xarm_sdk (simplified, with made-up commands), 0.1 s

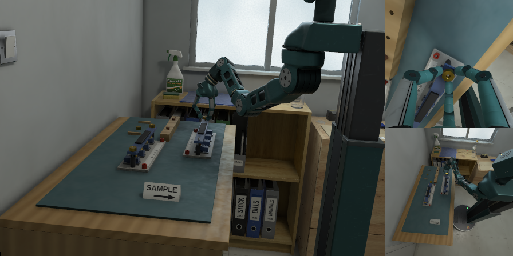R 406 -475 950, 0 0 -100, -100 2 0, 30, tips 0 -23 152, 19 11 152, -20 12 152. Base. Camera 277 1351 1409, 10 -96 -27, -99 -12 5
arm.set_servo_cartesian([406.3, -474.9, 950.2, -180.0, 0.2, -91.0])
arm.set_gripper_position(171)
arm.move_thumb(0.0, -23.3, 152.3)
arm.move_index(19.4, 11.2, 152.3)
arm.move_middle(-20.5, 11.8, 152.0)
base.move(0.0, 0.0, 0.0)

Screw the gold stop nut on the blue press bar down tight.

arm.set_servo_cartesian([406.7, -474.8, 950.3, -180.0, 0.3, -66.6])
arm.set_gripper_position(191)
arm.move_thumb(0.0, -24.7, 152.3)
arm.move_index(21.2, 12.2, 152.3)
arm.move_middle(-21.2, 12.0, 152.0)
